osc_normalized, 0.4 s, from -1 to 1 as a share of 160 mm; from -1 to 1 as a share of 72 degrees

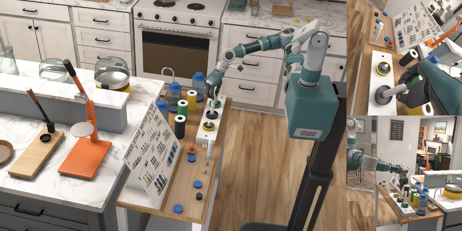R 422 -342 1034, 0 0 -100, 62 79 1, 17, tips 15 28 125, 24 60 126, 7 60 125, -10 43 56, -22 42 50. Base. Camera 415 1377 2185, 10 -79 -60, -99 -14 2

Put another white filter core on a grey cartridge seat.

[-0.001, 0.003, 0.115, 0.000, 0.000, 0.000, 0.20, -0.001, -0.062, 0.001, -0.002, 0.085, 0.000, 0.001, 0.084, 0.001, 0.001, -0.012, 0.026, 0.001, -0.010, 0.029, 0.000, 0.000, 0.000]
